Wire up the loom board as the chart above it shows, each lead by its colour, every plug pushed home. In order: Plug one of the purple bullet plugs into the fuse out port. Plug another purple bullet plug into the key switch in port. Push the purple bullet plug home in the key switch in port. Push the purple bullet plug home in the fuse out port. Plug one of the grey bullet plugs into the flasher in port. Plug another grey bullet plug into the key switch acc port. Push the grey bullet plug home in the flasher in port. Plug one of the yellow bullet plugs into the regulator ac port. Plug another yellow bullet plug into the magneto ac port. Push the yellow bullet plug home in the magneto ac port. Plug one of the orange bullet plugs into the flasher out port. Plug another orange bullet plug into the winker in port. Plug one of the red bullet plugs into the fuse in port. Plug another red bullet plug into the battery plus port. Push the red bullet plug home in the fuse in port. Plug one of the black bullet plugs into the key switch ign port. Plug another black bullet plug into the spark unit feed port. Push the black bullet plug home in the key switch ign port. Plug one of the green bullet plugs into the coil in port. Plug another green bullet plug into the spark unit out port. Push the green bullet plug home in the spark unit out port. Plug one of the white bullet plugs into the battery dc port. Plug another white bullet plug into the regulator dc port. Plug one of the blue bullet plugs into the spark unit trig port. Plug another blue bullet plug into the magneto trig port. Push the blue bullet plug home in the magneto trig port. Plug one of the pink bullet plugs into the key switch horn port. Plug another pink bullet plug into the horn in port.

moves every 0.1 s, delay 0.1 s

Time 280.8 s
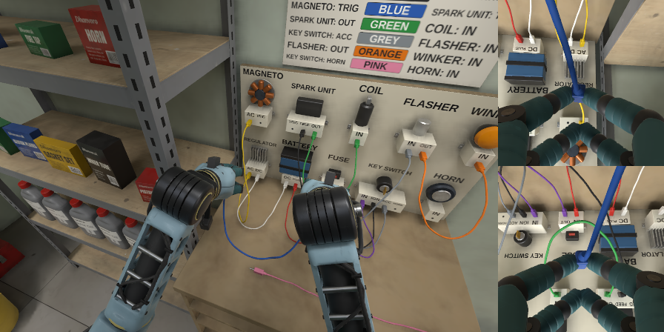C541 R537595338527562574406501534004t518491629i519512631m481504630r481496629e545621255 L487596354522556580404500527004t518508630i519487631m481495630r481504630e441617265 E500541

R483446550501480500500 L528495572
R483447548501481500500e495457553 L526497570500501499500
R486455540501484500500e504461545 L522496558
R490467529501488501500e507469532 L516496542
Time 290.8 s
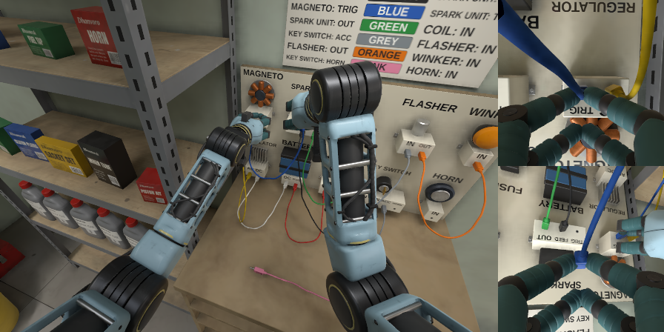C541 R527567365500561579400500500004t518490630i519511630m481504630r481496629e543599286 L504590399533527591406500534001t519509630i519492629m481495629r481507629e452600286 E500541

L500500499t499511501i500488502m500487502
L499499497500500500500t500509501i500490502
L498496493499500501500i500495501
Rt501529482i499457461m500460462r500539464 L493488485494500502500t500505501i500499500
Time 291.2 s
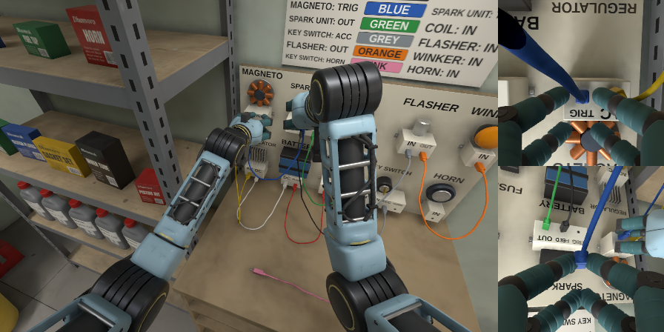C541 R527568364500561579400500500004t518490630i519511630m481504630r481496629e542599284 L503590398533527591406500534021t518518630i519481631m481482631r481518631e452600283 E500541

Rt501524487i499462470m500465471r500533473 L488481472488501505500t500504501
Rt501518492i499468478m500472480r500527481 L484478454480502508500t500502501
R499501499500501500500t500515494i499472483m500476485r500522486 L481482439476505510500t500498500
R497511502501504500500t500516493i499473483m500476484 L481499430480511509500
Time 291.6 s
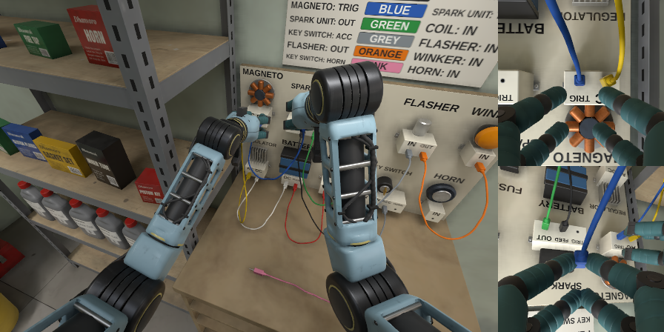C541 R527568364500561579400500500005t519489631i519511630m481505630r481495630e543599284 L500586389532539586406500534027t519523632i519480631m481481631r481519631e450601283 E500541

R493524507502509500500t500517492i499474484 L482518428486516507500t500497499e478527477
R487540513503516499500 L483534428491520505500
R483551518504520499500 L485538431494520503500t500499500
R485554525504521499500t500522489i499470480m500471480r500528481e501508493 L488534441496518502500
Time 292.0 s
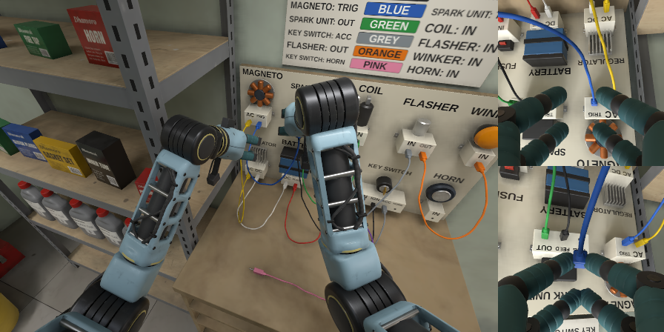C541 R525575366507560580400500509006t519488631i519510629m481505630r481495630e542603281 L494590365539557572413499549024t519520631i519480631m481481631r481519631e442609277 E500541

R490549532504519499500t500525486i499465475m500467474r500532475e502498502 L492525455497514501500
R500531534503513499500t500529483i499462470m500464469r500536470e502490510 L496515474
R506514530502507500500t500531480i499459465m500460463r500539465e501487512 L499507488498504501500
R507502519t500534477i499456459m500458457r500541459
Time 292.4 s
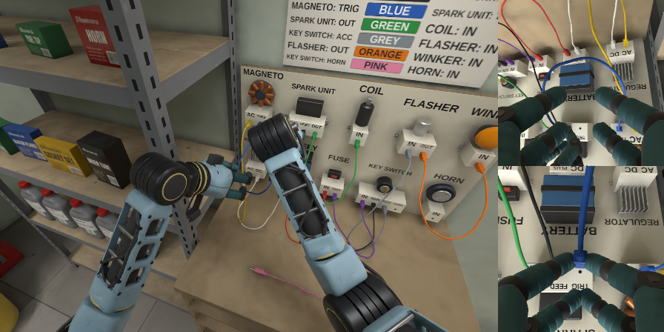C541 R522592377527557578405501532005t519489631i519510629m481504630r481495630e542603281 L491599348550560562422500563023t519520631i519480631m481481631r481519631e435617265 E500541

Rt500535475i499455456m500457454r500542456
Rt500533477i499457459m500458457r500541459
Rt500529482i499461468m500463467r500536469
Rt500523487i499467476m500468475r500531477
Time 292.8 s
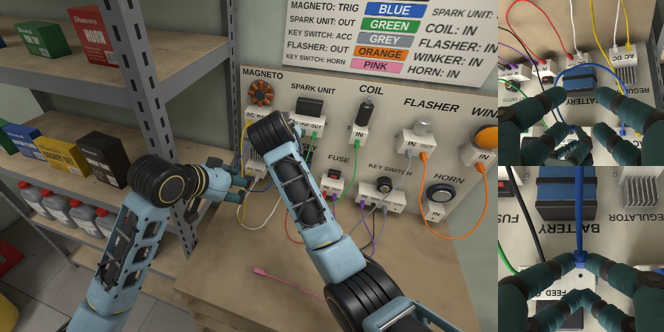C541 R523592382528556578406500534004t519489631i519510629m481504630r481495629e542601283 L491600347550561561423500564023t519520631i519480631m481481631r481519631e434617265 E500541

Rt500518492i499473484m500475483r500524485
Rt500517492i499475485m500476484r500523486
R501499499 L501500499
R501499499
